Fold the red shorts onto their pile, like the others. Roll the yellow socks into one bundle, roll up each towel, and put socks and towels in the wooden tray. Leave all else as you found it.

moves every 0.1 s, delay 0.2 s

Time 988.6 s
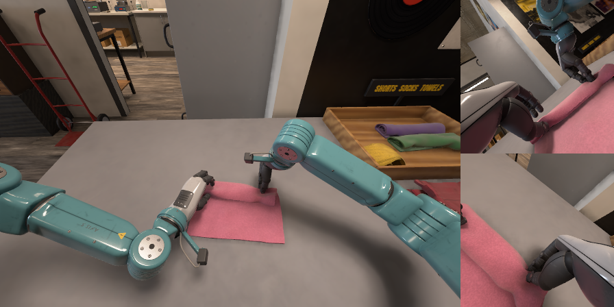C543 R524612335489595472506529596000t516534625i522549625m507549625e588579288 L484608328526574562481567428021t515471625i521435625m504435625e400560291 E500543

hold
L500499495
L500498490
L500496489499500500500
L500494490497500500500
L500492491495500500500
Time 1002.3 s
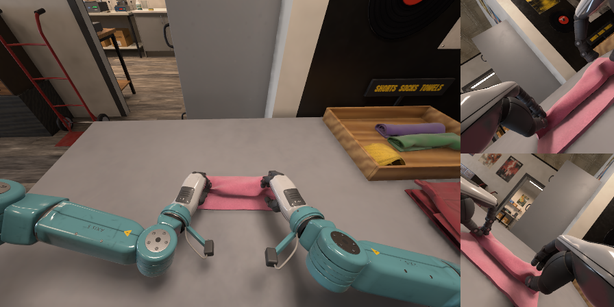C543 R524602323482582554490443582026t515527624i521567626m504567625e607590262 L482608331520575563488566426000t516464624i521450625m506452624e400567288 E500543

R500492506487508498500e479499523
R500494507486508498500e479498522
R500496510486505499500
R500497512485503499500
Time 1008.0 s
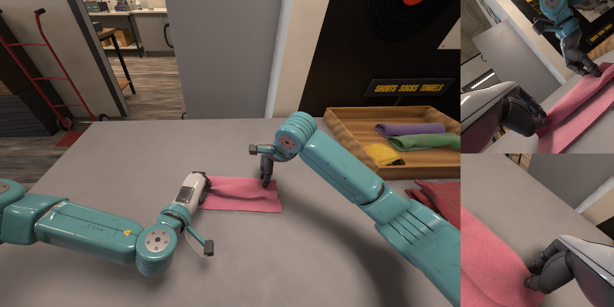C543 R526612341489595471502529596007t516527625i522547624m502551626e584583287 L482607331520575563488566426001t516463623i521447626m505447624e400567288 E500543

Lt500505501i500495500m500496501
Rt503538484m504488493
Lt500499500m500501500
L500500500t500499500i500501500
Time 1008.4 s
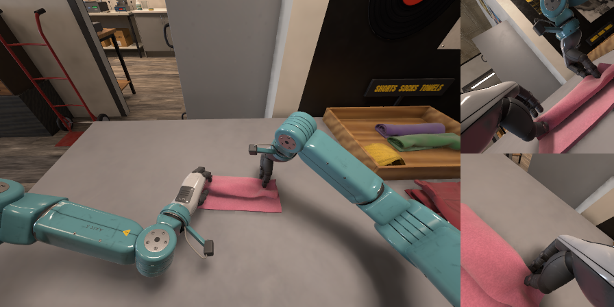C543 R526612342489595471502529596006t516528625i521548625m502550626e584583287 L482607331520575563488566426022t515472624i521434626m504434626e400567288 E500543

L500499495
L500498491
L500496489499500500500
L499495490497500500500
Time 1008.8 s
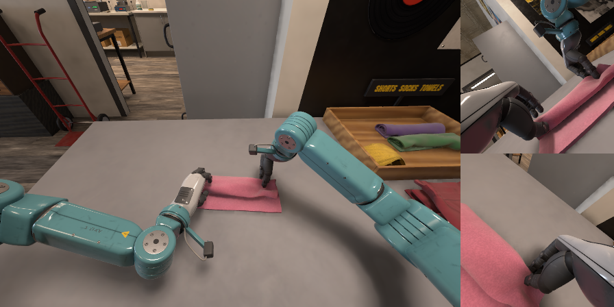C543 R526612342489595471502529596005t516528625i521548625m502550626e584583287 L482606329520575563488566426021t515471624i521435626m504435625e399567288 E500543

L500493491494500500500
L500491493493500500500
L500493496495500501500e499491503
Le501494503
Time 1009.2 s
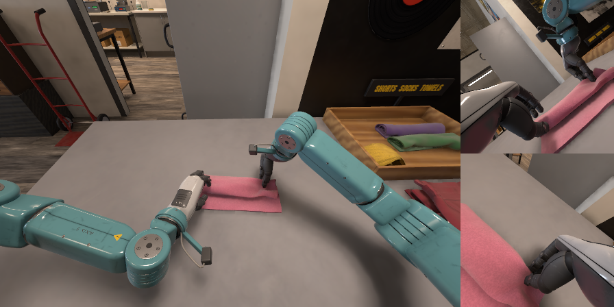C543 R526612342489595471502529596005t516528625i521548625m502550626e584583287 L482603325520579558488560421021t515471624i521435626m504435625e398566288 E500543

hold
hold
L501499501497498500500t500503500i500497500m500497500
L501496502494496500500t500506500i500494500m500494500
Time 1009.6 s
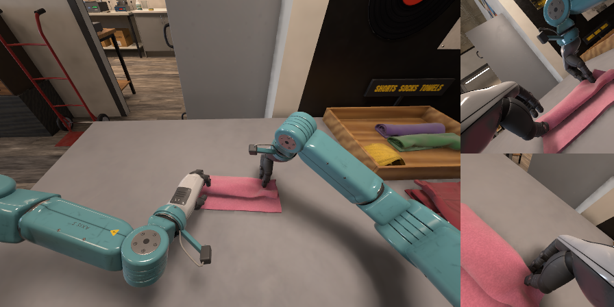C543 R526612342489595471502529596005t516528625i521548625m502550626e584583287 L482603324519581556488559420021t515471624i521435626m504435625e399564288 E500543

L501493504491495501500i500495500m500495500
L501492506488494502500
L501492508487493502500
L501494509486494502500
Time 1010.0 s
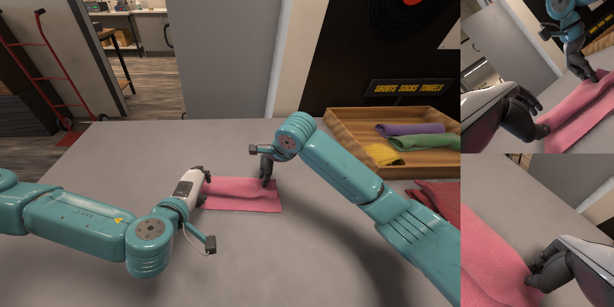C543 R526612342489595471502529596005t516528625i521548625m502550626e584583287 L482601325514587546493548412031t515476624i521430626m504430625e401562291 E500543

L501496510485497502500e505485507
L501497511485499501500e502485505
L501498513485499500500e500487503
L500500516485500500500
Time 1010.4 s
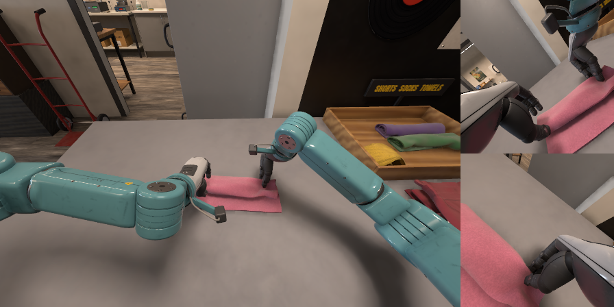C543 R526612341489595471502529596005t516528625i521548625m502550626e584583287 L482599329510596527498527404032t515476624i521430626m504430625e404556294 E500543

L500500519485500500500
L500500521485500500500
L501500522485500500500
L501501522485500500500
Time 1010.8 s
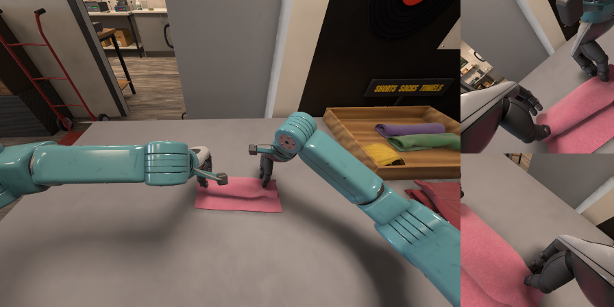C543 R526612342489595471502529596005t516528625i521548625m502550625e584583287 L482599336509599505498505400032t515476624i521430626m504430625e405552295 E500543

L500501520488500500500
L500501515492500500500
L500500508496500500500
hold
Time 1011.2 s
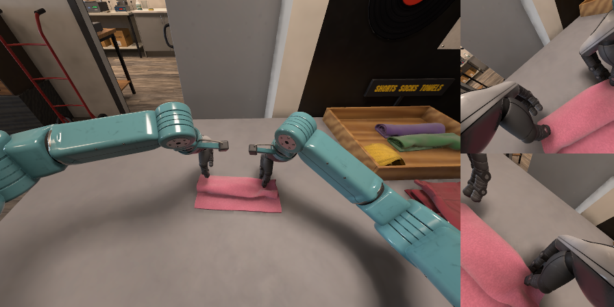C543 R526612342489595471502529596005t516528625i521548625m502549625e584583287 L483599343509599486498486401032t515476624i521430626m504430625e409551298 E500543

hold
hold
L500503501
L501506501500501500500
L501509502
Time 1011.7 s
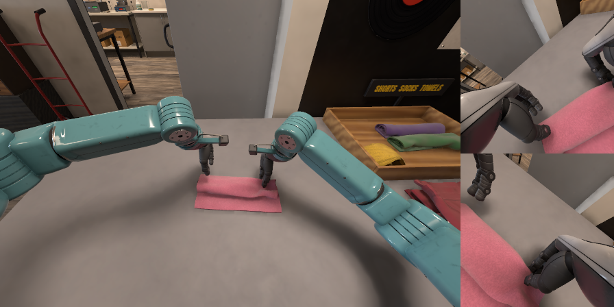C543 R526612342489595471502529596005t516528625i521548625m502549625e584583287 L483599344509598485498485401032t515476624i521430626m504430625e410550298 E500543

L501511502501501500500e501502500
L501512502501502500500
L501512502
L500513501
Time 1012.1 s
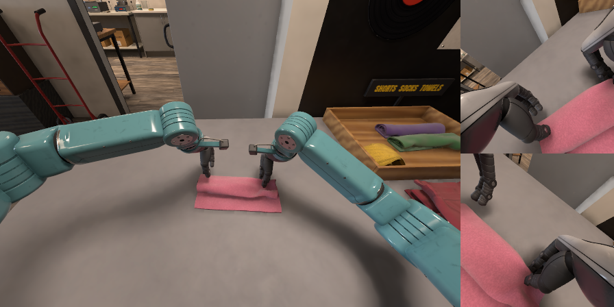C543 R526612342489595471502529596005t517528625i521548625m502549625e584583287 L483603345509599486496486401032t515476624i521430626m504430625e410552298 E500543

L501513501
L501512500502500500500
L500512499
L499511499502500500500
